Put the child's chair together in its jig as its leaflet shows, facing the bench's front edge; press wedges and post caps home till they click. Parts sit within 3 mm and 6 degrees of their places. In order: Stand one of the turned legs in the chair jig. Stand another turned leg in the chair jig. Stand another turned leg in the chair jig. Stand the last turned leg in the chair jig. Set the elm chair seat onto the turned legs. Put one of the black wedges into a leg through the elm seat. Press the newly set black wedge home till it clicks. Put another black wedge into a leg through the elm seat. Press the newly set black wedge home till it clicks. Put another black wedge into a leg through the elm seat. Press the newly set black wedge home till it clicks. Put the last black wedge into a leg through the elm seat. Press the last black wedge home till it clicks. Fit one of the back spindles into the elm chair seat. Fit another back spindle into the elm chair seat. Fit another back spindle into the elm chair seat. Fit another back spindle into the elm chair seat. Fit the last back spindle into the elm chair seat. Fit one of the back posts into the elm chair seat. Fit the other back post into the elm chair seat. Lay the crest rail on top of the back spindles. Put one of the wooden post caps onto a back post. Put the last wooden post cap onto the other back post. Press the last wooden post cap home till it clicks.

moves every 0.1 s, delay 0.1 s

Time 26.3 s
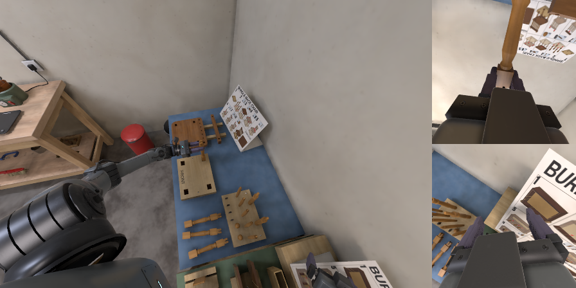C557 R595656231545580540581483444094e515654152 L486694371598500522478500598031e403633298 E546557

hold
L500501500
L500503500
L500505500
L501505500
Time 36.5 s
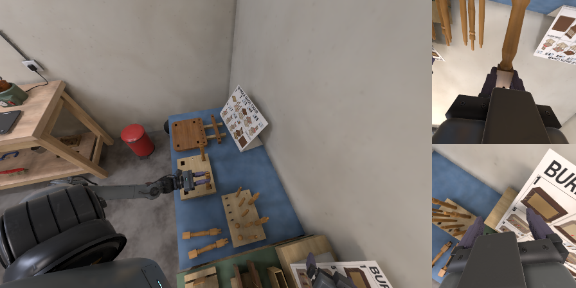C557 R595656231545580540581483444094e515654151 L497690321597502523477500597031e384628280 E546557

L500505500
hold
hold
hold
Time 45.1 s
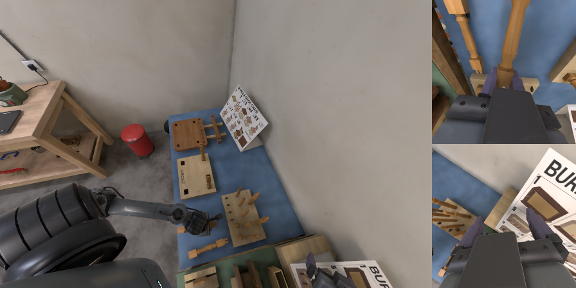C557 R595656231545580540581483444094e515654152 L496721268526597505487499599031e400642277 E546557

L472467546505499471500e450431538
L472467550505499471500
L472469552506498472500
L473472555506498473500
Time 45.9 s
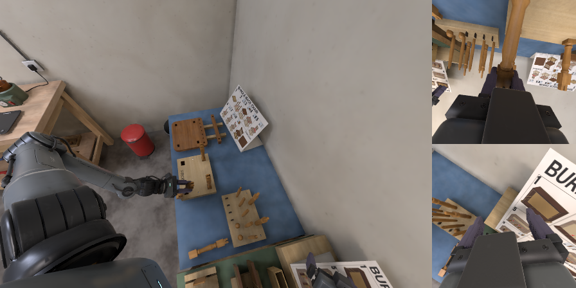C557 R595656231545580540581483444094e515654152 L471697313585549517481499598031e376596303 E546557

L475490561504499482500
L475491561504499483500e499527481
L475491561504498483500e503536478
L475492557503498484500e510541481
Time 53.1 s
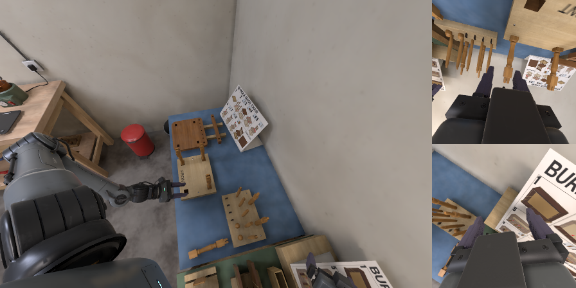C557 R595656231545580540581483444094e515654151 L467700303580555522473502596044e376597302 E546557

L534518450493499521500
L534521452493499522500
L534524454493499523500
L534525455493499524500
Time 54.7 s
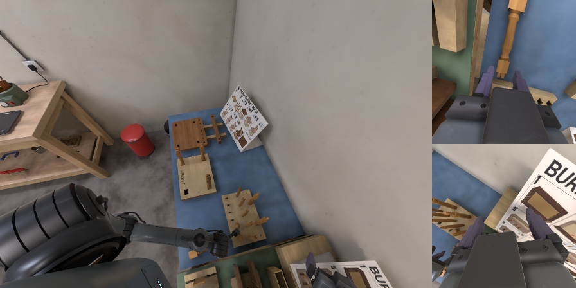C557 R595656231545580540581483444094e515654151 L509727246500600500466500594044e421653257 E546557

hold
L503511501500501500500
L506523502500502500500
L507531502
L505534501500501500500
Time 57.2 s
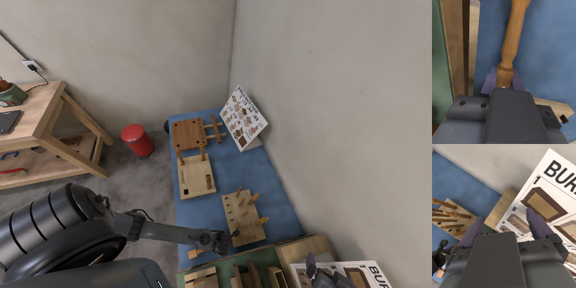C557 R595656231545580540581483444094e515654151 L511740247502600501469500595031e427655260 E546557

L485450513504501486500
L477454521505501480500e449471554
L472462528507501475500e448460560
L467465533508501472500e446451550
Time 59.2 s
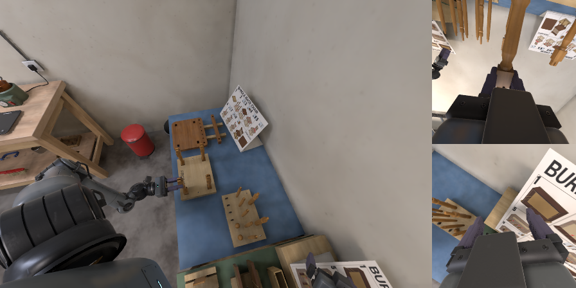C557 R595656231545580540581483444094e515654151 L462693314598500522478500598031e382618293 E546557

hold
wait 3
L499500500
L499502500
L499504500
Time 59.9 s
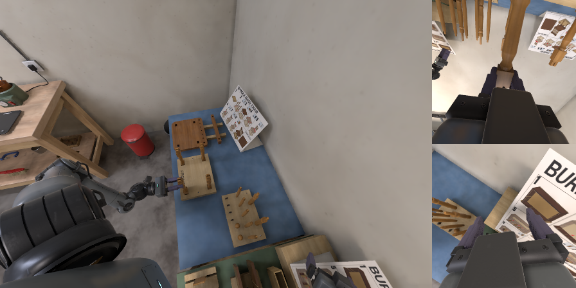C557 R595656231545580540581483444094e515654151 L462693314598500522478500598031e382618293 E546557

L499505500
L500505500
L500505500
L500505500
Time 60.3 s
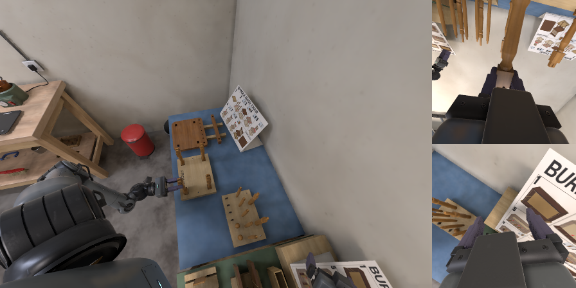C557 R595656231545580540581483444094e515654151 L461695314598500522478500598031e382620291 E546557

L500505500
L500505500
L500505500
L500505500
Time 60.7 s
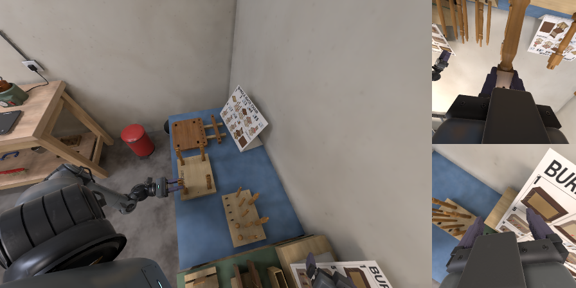C557 R595656231545580540581483444094e515654151 L461697314598500522478500598031e383622290 E546557

L500506500
L500506500
L500505501
L500504501
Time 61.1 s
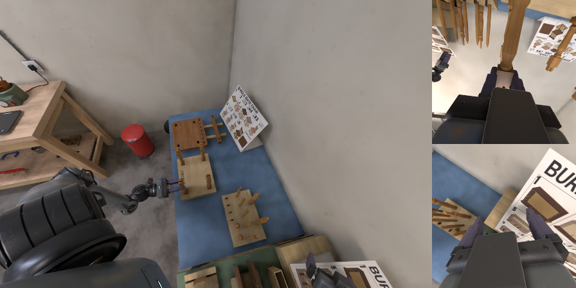C557 R595656231545580540581483444094e515654151 L461700314598500522478500598031e385625288 E546557

L500504500
L500504500
hold
hold
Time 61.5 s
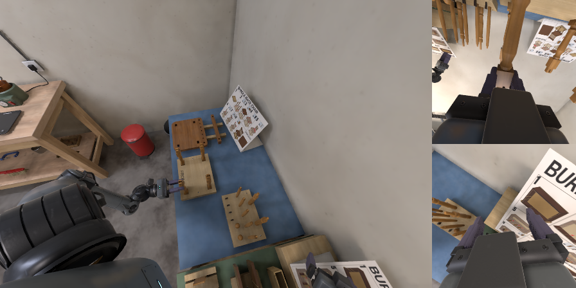C557 R595656231545580540581483444094e515654151 L462701314597500522478500598031e385626287 E546557

L500500500
hold
hold
L500500500
L500500500500500500513
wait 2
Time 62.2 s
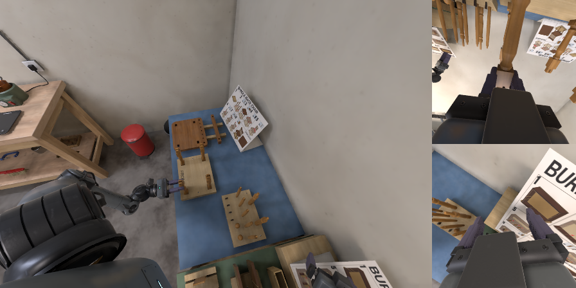C557 R595656231545580540581483444094e515654151 L462701314598500522478500598031e385626287 E546557

hold
hold
hold
hold
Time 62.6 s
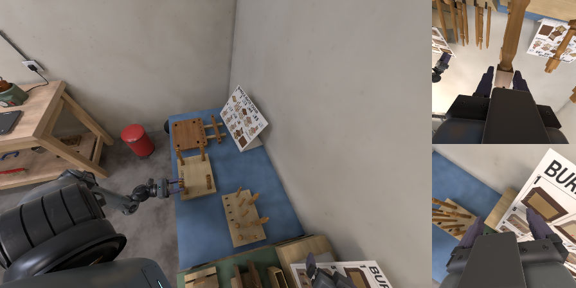C557 R595656231545580540581483444094e515654151 L462701314598500522478500598044e385626287 E546557

hold
hold
hold
L498500500500500500492
L488498497
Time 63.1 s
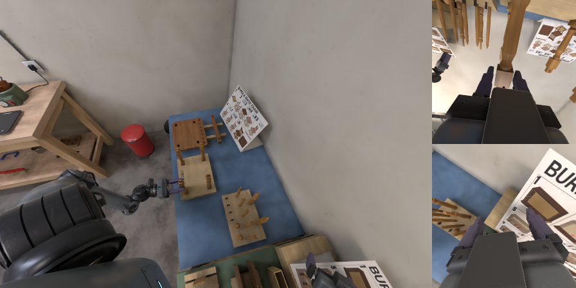C557 R595656231545580540581483444094e515654151 L462701314598500522478500598044e385626287 E546557

L476493495e487492490
L465482495e478480490
L461471498e473470493
L472464509495500498500e477466503
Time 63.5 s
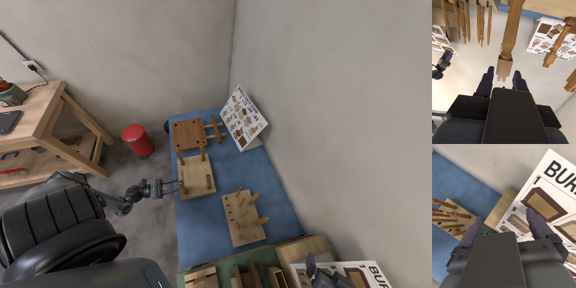C557 R595656231545580540581483444094e515654151 L452698312597500522478500597036e380622284 E546557

L489464521489500496500e486469514
L514479534482500495500e499485517
L533496541476500493500
L542502543473500493500
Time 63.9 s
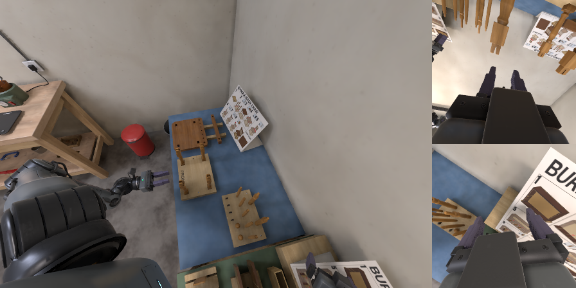C557 R595657231545580540581483444094e515654151 L447685321597500522478517596036e374609289 E546557

L541501543473500494500
L539496545474500494500
L539493544474500494500
L539490543474500495500
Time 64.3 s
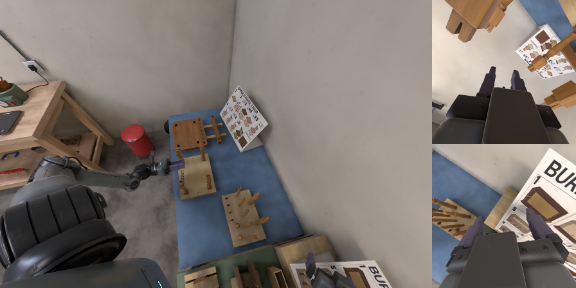C557 R595657231545580540581483444094e515654151 L465685340597498522483556581036e380615294 E546557

L538487543474499495500
L536484543474499495500
L536481543475499495500
L535478543475499495500
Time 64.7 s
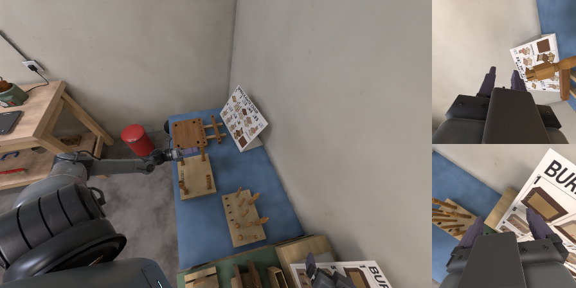C557 R595657231545580540581482444094e515654151 L482679359597498523489585552036e387618301 E546557

L534475542475499495500
L531474539477499495500
L526474535479499496500
L519480525484499497500
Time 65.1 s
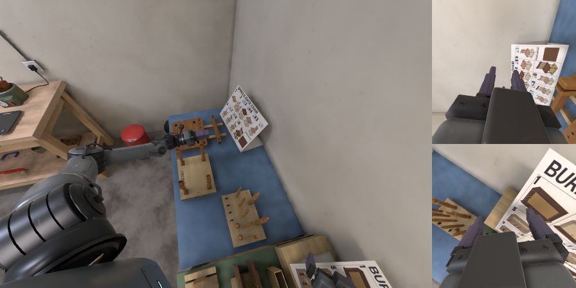C557 R595657231545580540581482444094e515654151 L497668378597499525497598518036e395619308 E546557

L512486516490499498500
L505494507
L501498502499500500500
hold
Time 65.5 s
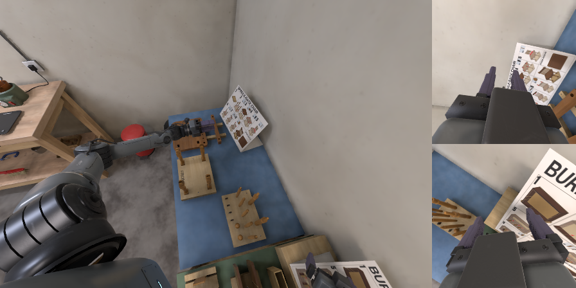C557 R595657231545580540581483444094e515654151 L503662386597499526500600501036e399618311 E546557

hold
hold
B498504500
B493512499
B488521498
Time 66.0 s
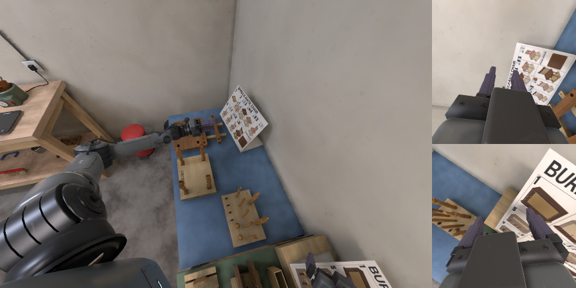C557 R595657231545580540581482444094e515654151 L503662385597499526500600500036e399618311 E546557

B484530498
B480537498
B476543497
B473548496
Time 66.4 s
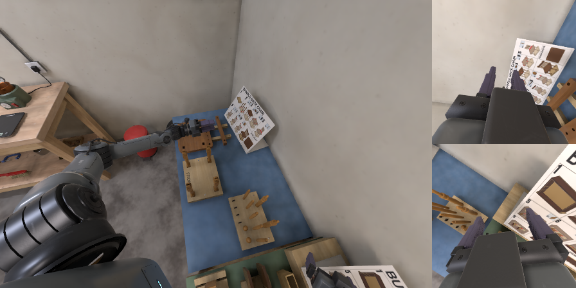C557 R595657231545580540581483444094e515654151 L503662385597499526500600501036e399618311 E546557

B470553496
B469556496
B468558496
B467559496
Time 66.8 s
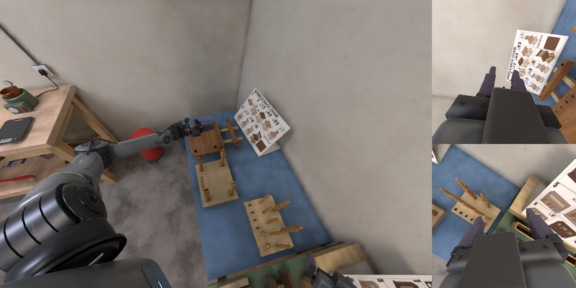C557 R595657231545580540581483444094e515654151 L503662385597500526500600501036e399618311 E546557

B467558496
B469556496
B471554496
B473549497
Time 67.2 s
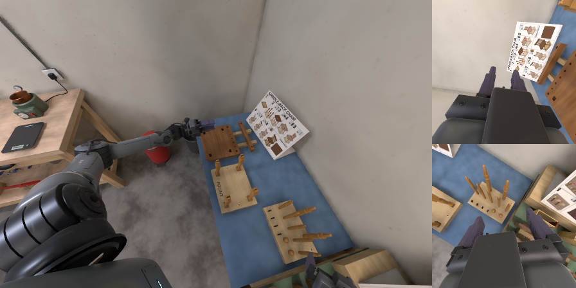C557 R595657231545580540581483444094e515654151 L503662385597500526500600501036e399618311 E546557

L501500500 B476543497
B479537497
B483530498
L501500500 B488522499
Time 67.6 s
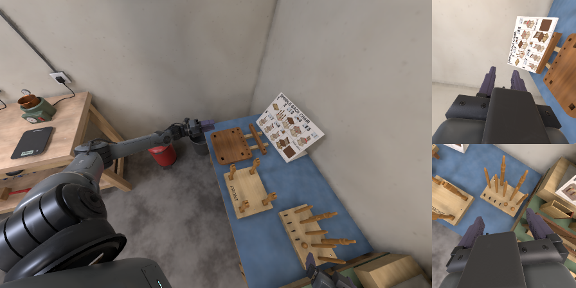C557 R595657231545580540581483444094e515654151 L503662385597500526500600501036e399618311 E546557

B493514499
B497505499
hold
hold
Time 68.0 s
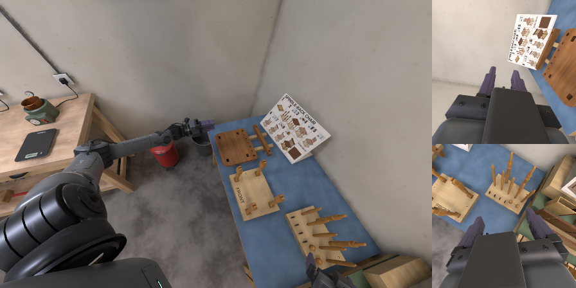C557 R595657231545580540581483444094e515654151 L503662386597500526500600501036e399618311 E546557

hold
hold
hold
hold
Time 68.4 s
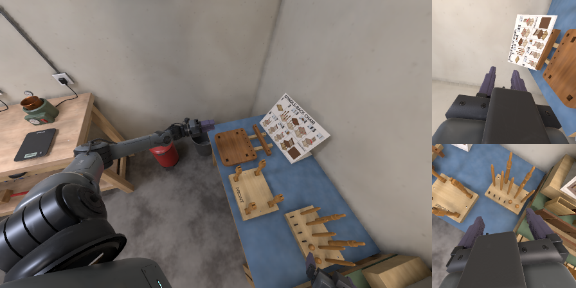C557 R595657231545580540581483444094e515654151 L503662386597500526500600501036e399618311 E546557

hold
R500503500 L500502500
R500507500e500507500 L500507500e500507500
R500512500e500514502 L500513500e499514500
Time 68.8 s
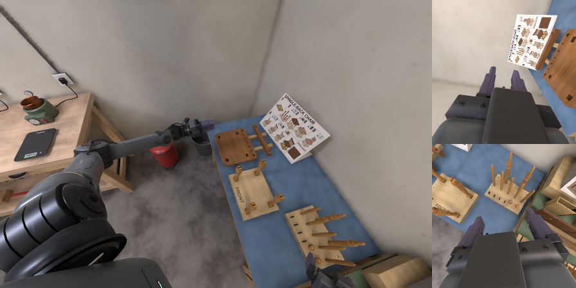C557 R595657231545580540581483444094e515654151 L503662386597500526500600501036e399619311 E546557

R500517500e500519502 L500517500e499518500
R500521500e500520499 L500520500e500520500
R500525500e501520496 L500525500e502523500
R500525500e501520495 L500526500e503524499
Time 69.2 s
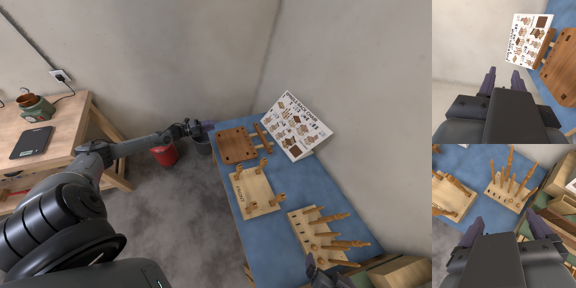C557 R595657231545580540581483444094e515654151 L503662386597500526500600501036e399619311 E546557

R500522500e501520498 L500522500e501522500
R500520500e500520500 L500520500e500520500
R500520500e500520500 L500520500e500520500
R500519500e500520501 L500519500e499519500
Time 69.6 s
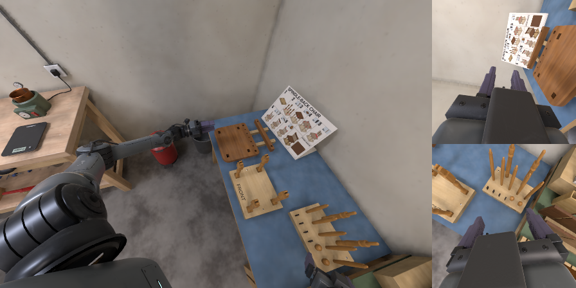C557 R595658231545580540581483444094e515653149 L503664385597500526500600501036e400619311 E546557

R500520500e500520500 L500519500e500519500
R500519500e500520500 L500519501e500519500
R500520500e500520500 L500520500e500520500
R500519500e500520501 L500519500e500520500
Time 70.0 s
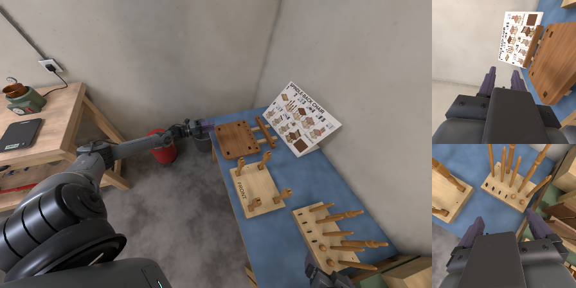C557 R595658231545580540581483444094e515653149 L503664386597500526500600501036e400619311 E546557

R500520500e500520500 L500520500e500520500
R500519500e500520501 L500519500e500519500
R500520500e500520500 L500519500e500519500
R500520500e500520500 L500519500e500520500
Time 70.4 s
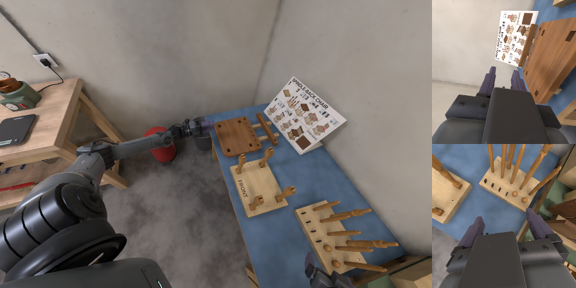C557 R595658231545580540581483444094e515653149 L503664385597500526500600501036e400619311 E546557

R499521500e500520500 L500521500e500521500
R500520500e500520500 L500521500e500521500
R500519500e500520501 L500520500e500520500
R500519500e500520501 L500519500e499519500
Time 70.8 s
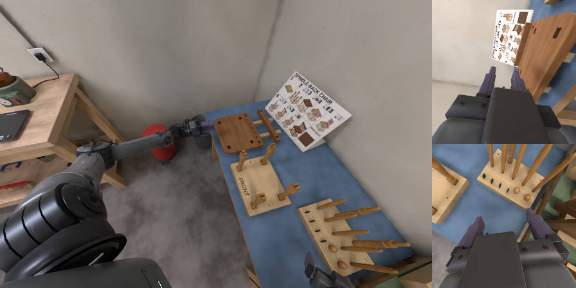C557 R595658231545580540581483444094e516653149 L503664385597500526500600501036e400619311 E546557

R500519500e500520501 L500519500e499519500
R500518500e499520502 L500518500e499518500
R500514500e499521506 L500514500e497516501
R500508500e499515505 L500509500e497511501
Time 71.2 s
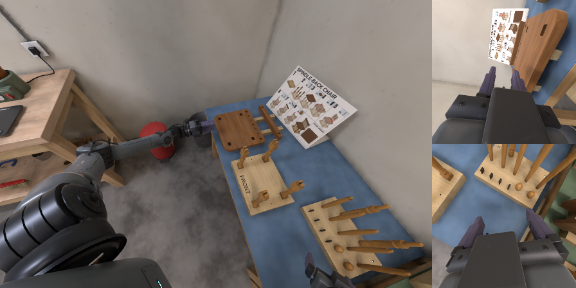C557 R595658231545580540581483444094e515654150 L503663385597500526500600501036e400619311 E546557

R500503501e500506502
hold
hold
hold
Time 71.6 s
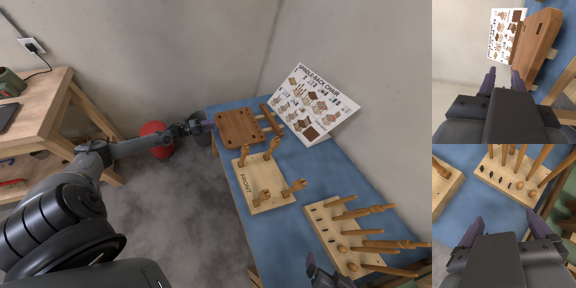C557 R595656232545580540581483444094e515654151 L503662386597500526500600501036e399618311 E546557

hold
hold
hold
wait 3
L501511501
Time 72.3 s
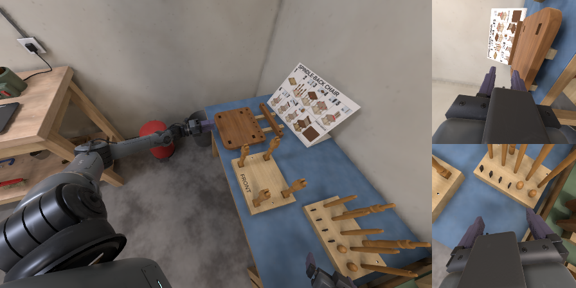C557 R595657231545580540581483444094e515654151 L503662385597500526500600501036e399618311 E546557

L503523502
L507535503
L511541504500499500500
L518533506
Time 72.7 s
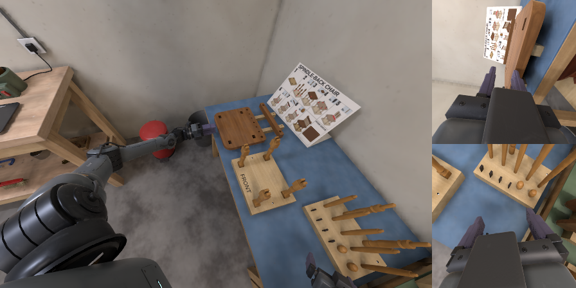C557 R595657231545580540581483444094e515654151 L505674387597500526500600501036e405624311 E546557

L524518507
L526507508
L524502508
L520501506
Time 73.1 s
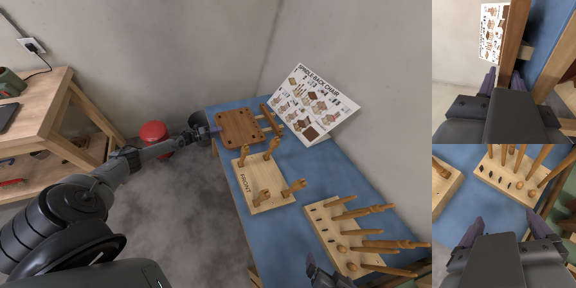C557 R595657232545580540581482444094e515654151 L515681390596499526501600501036e420630312 E546557

L516501504
L509500502
hold
hold
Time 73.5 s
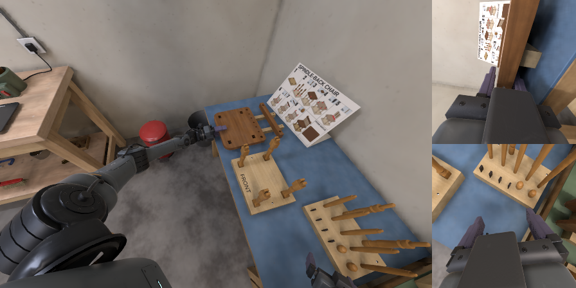C557 R595657231545580540581482444094e515654151 L521681391596499527500600501036e427630314 E546557

hold
L500500500500500500464
hold
hold
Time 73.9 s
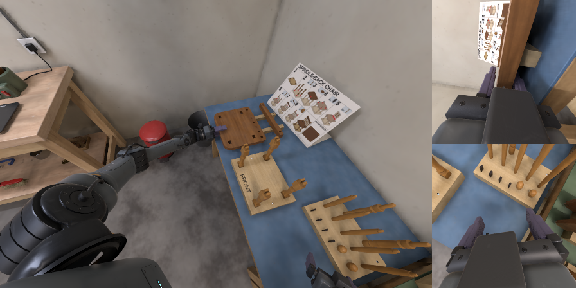C557 R595657231545580540581483444094e515654151 L521681391596500527500600501036e427630314 E546557

hold
hold
hold
L500500500
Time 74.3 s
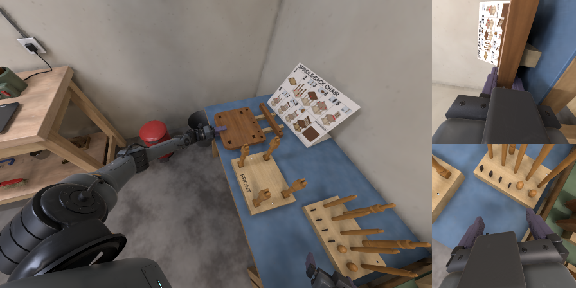C557 R595657231545580540581483444094e515654151 L521681391596500527500600500028e427630314 E546557

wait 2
L500493500500500497500
L500485500501500495500
L500471501502500494500
R500500501 L501460502502500494500
L501447503502501494500
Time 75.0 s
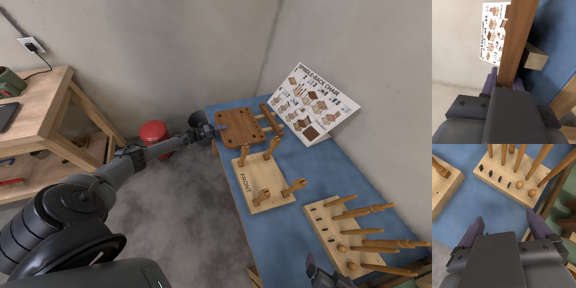C557 R595656231545580539581483444094e515654152 L521676391596498527502600500030e423629314 E546557

L502440503
L503438502
L503439501
L504440498
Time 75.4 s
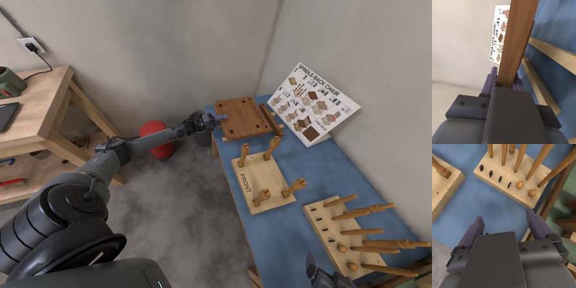C557 R595657231545580540581483444094e515654151 L521653391596497527503600501030e411621316 E546557

L505442494
L508448482
L511457469
L515473456
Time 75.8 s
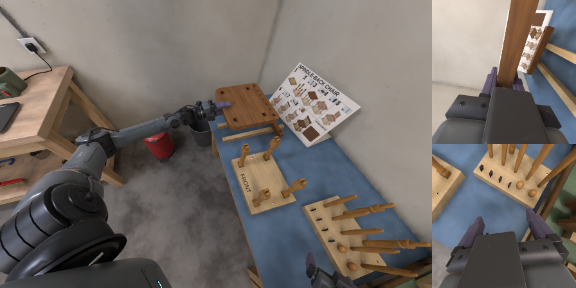C557 R595657231545580540581483444094e515654151 L523630388596496527504600501030e401611318 E546557

L517486449
L517494446
L517497446
L516498447
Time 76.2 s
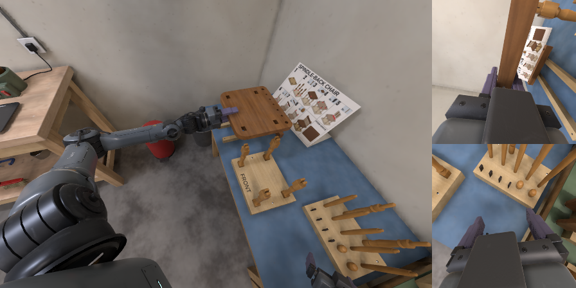C557 R595657231545580540581483444094e515654151 L530623366596496528504600501030e396609316 E546557

L516498447
L517498447
L517498447
L517498446
